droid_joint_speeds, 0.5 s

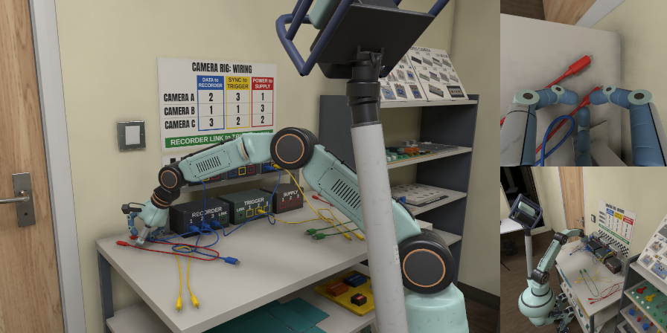R joints -31 36 65 -10 34 65, 649 376 859, 49 28 -83, 79 -55 28, 18, tips 0 -17 132, 15 9 133, -15 9 133. Torso joints 91. Base. Camera -403 773 1296, 77 -61 -20, -62 -79 0

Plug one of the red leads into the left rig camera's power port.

[0.01, 0.01, -0.02, -0.04, 0.02, 0.04, 0.87, 0.000, 0.000, 0.000, 0.000, 0.000, 0.000, 0.000, 0.000, 0.000, 0.000, 0.000, 0.000, 0.000]
